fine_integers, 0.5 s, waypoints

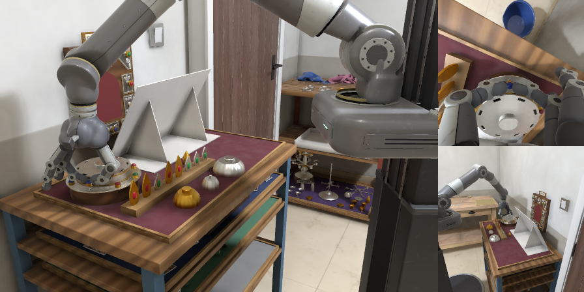R 725 2 78, 6 -1 -100, 99 -10 6, 8, tips 0 -19 158, 30 95 176, 0 12 161, -30 94 177. Base. Camera 380 871 486, 2 -94 -34, -100 -2 0
72470,155,7773,22982,20716,583,764,0,-1883,15826,3034,9463,17607,0,1210,16067,-3034,9441,17652,0,0,0

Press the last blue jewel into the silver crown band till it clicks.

72512,152,6435,22960,20718,603,0,0,-1272,15492,3034,9456,17608,0,156,15492,-3034,9497,17615,2,0,4
